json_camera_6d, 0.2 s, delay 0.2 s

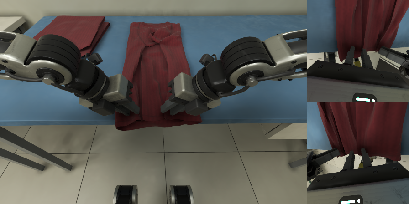R 44 21 386, -50 41 76, 87 24 44, 22. L -63 23 387, 44 43 79, 90 -20 -39, 22. Base. Head 0 52. Camera 1155, 0 -62 -79
{"right": {"position": [0.044, 0.021, 0.386], "rotation": [0.005, -0.881, 0.474, 0.866, 0.241, 0.439], "gripper": 0.022}, "left": {"position": [-0.063, 0.023, 0.387], "rotation": [0.011, -0.882, 0.472, 0.897, -0.200, -0.395], "gripper": 0.022}, "base": [0.000, 0.000, 0.000], "head": [0.001, 0.906]}

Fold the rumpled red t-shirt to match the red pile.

{"right": {"position": [0.051, 0.005, 0.367], "rotation": [0.002, -0.882, 0.472, 0.899, 0.208, 0.386], "gripper": 0.022}, "left": {"position": [-0.068, 0.006, 0.367], "rotation": [0.011, -0.883, 0.470, 0.925, -0.170, -0.339], "gripper": 0.022}, "base": [0.000, 0.000, 0.000], "head": [0.001, 0.906]}
